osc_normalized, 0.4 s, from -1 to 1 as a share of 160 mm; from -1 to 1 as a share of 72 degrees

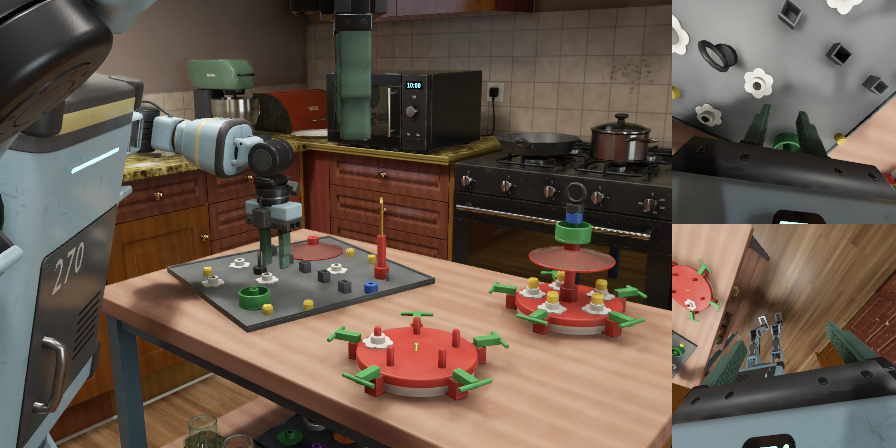R 422 -265 424, 0 0 -100, 0 -100 0, 110. L 298 483 68, 0 0 -100, 78 -63 0, 37. Base. Camera 399 -795 473, 2 97 -25, 100 -2 -2

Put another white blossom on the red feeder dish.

[0.000, 0.000, 0.000, 0.000, 0.000, 0.000, -1.00, -0.127, 0.232, -0.019, 0.002, -0.003, 0.074, 0.34, 0.000, 0.000, 0.000]
